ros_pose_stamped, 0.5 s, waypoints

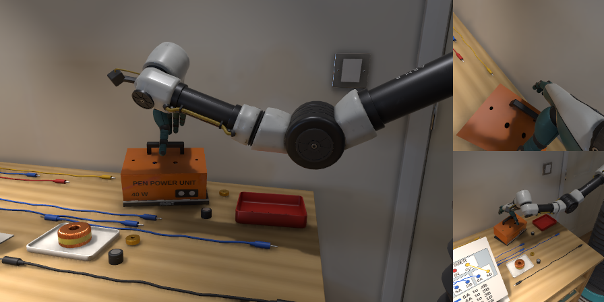R 576 -541 960, 1 -12 -99, 10 -99 12, 96, tips 15 -30 112, 21 124 113, 4 124 113, -13 124 110, -29 120 89. Base. Camera 454 262 1138, -4 -97 -23, -100 3 3
pose: {position: {x: 0.5761, y: -0.5410, z: 0.9602}, orientation: {x: 0.997, y: 0.052, z: 0.003, w: 0.058}}
gripper: {position: 0.0960}
thumb: {thumb_x: 0.0148, thumb_y: -0.0303, thumb_z: 0.1122}
index: {index_x: 0.0212, index_y: 0.1236, index_z: 0.1125}
middle: {middle_x: 0.0042, middle_y: 0.1240, middle_z: 0.1134}
ring: {ring_x: -0.0126, ring_y: 0.1243, ring_z: 0.1100}
little: {little_x: -0.0289, little_y: 0.1199, little_z: 0.0895}
base: {forward: 0.0000, left: 0.0000, turn_left: 0.000}

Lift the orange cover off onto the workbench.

pose: {position: {x: 0.5770, y: -0.5300, z: 0.9196}, orientation: {x: 0.989, y: 0.051, z: 0.010, w: 0.138}}
thumb: {thumb_x: 0.0144, thumb_y: -0.0309, thumb_z: 0.1127}
middle: {middle_x: 0.0042, middle_y: 0.1241, middle_z: 0.1134}
ring: {ring_x: -0.0125, ring_y: 0.1245, ring_z: 0.1094}
little: {little_x: -0.0288, little_y: 0.1197, little_z: 0.0895}
base: {forward: 0.0003, left: 0.0005, turn_left: 0.000}
